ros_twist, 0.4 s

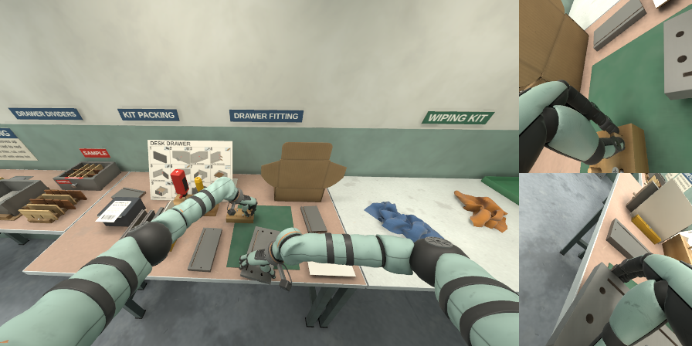R 395 23 36, 0 0 -100, 26 96 0, 81, tips 13 -17 99, 18 93 102, 3 93 104. L 627 61 44, -1 0 -100, -49 87 1, 0, tips 13 -29 104, 15 -45 106, 5 -37 57. Base. Camera 127 3 631, 81 3 -59, 3 -100 0

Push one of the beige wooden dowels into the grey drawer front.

right_twist: {linear: {x: 0.000, y: 0.000, z: 0.000}, angular: {x: 0.00, y: 0.00, z: 0.00}}
right_gripper: {position: 0.081}
right_thumb: {thumb_x: 0.000, thumb_y: 0.000, thumb_z: 0.000}
right_index: {index_x: 0.000, index_y: 0.000, index_z: 0.000}
right_middle: {middle_x: 0.000, middle_y: 0.000, middle_z: 0.000}
left_twist: {linear: {x: -0.086, y: -0.056, z: 0.079}, angular: {x: 0.00, y: 0.00, z: 0.00}}
left_gripper: {position: 0.000}
left_thumb: {thumb_x: 0.000, thumb_y: 0.000, thumb_z: 0.000}
left_index: {index_x: 0.000, index_y: 0.000, index_z: 0.000}
left_middle: {middle_x: 0.000, middle_y: 0.000, middle_z: -0.008}
cmd_vel: {linear: {x: 0.000, y: 0.000}, angular: {z: 0.000}}
